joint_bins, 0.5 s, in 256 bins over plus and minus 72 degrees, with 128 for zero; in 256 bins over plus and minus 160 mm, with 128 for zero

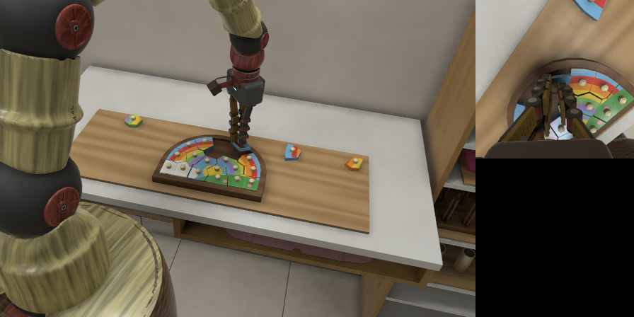R joints 7 20 35 88 0 36 28, 593 -69 74, 0 0 -100, -58 -82 0, 9. Torso joints 249. Base. Camera -235 -397 792, 69 28 -67, 42 -91 5

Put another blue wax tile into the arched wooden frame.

128 130 129 127 128 126 127 0 128 128 128 128
